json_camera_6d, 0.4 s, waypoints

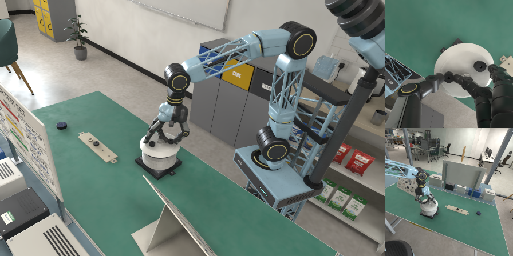R -89 45 1096, -12 81 57, -99 -15 0, 19, tips 0 -22 175, 30 97 176, 0 20 178, -30 98 175. Base. Camera 826, 12 -81 -57
{"arm": {"position": [-0.089, 0.045, 1.096], "rotation": [-0.084, 0.567, -0.820, -0.989, -0.150, -0.002], "gripper": 0.019, "thumb": [0.000, -0.022, 0.175], "index": [0.030, 0.097, 0.176], "middle": [0.000, 0.020, 0.178], "ring": [-0.030, 0.098, 0.175]}, "base": [0.000, 0.000, 0.000]}

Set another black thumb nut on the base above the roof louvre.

{"arm": {"position": [-0.088, 0.045, 1.096], "rotation": [-0.676, 0.356, -0.646, -0.727, -0.466, 0.504], "gripper": 0.003, "thumb": [0.000, -0.014, 0.173], "index": [0.030, 0.097, 0.176], "middle": [0.000, 0.006, 0.173], "ring": [-0.030, 0.098, 0.175]}, "base": [0.000, 0.000, 0.000]}
